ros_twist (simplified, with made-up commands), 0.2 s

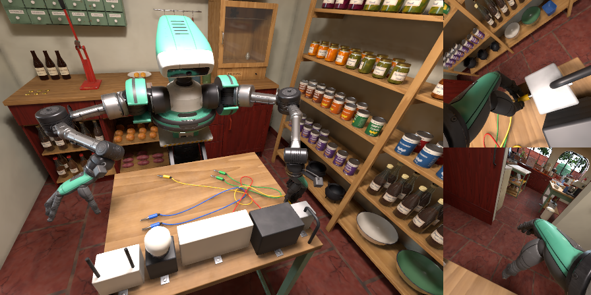R 477 -415 105, 31 -14 -94, 5 -98 17, 96, tips 15 -12 123, 21 106 124, 4 106 125, -13 107 122, -28 104 102. L 567 307 49, 4 -34 -94, 15 -93 34, 6, tips 15 -34 125, 24 -55 126, 7 -55 125, -11 -43 56, -22 -42 51. Base. Camera 980 -132 658, -77 28 -58, 30 95 5

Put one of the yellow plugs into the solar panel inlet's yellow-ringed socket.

right_twist: {linear: {x: 0.000, y: 0.000, z: 0.000}, angular: {x: 0.00, y: 0.00, z: 0.00}}
right_gripper: {position: 0.096}
right_thumb: {thumb_x: 0.000, thumb_y: 0.000, thumb_z: 0.000}
right_index: {index_x: 0.000, index_y: 0.000, index_z: 0.000}
right_middle: {middle_x: 0.000, middle_y: 0.000, middle_z: 0.000}
right_ring: {ring_x: 0.000, ring_y: 0.000, ring_z: 0.000}
right_little: {little_x: 0.000, little_y: 0.000, little_z: 0.000}
left_twist: {linear: {x: 0.049, y: -0.003, z: 0.003}, angular: {x: 0.00, y: 0.00, z: 0.00}}
left_gripper: {position: 0.000}
left_thumb: {thumb_x: 0.000, thumb_y: -0.005, thumb_z: -0.003}
left_index: {index_x: 0.000, index_y: 0.000, index_z: 0.000}
left_middle: {middle_x: 0.000, middle_y: 0.003, middle_z: -0.005}
left_ring: {ring_x: 0.000, ring_y: 0.000, ring_z: 0.000}
left_little: {little_x: 0.000, little_y: 0.000, little_z: 0.000}
cmd_vel: {linear: {x: 0.000, y: 0.000}, angular: {z: 0.00}}
